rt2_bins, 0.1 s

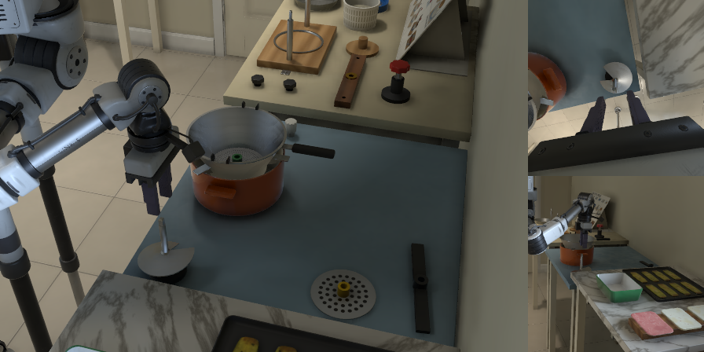R 430 -252 182, 0 1 -100, -39 -92 -1, 38. Base. Camera 529 -1112 905, 7 78 -62, 100 -9 0

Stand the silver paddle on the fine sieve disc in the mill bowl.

0 128 128 128 128 128 128 166 128 128 128
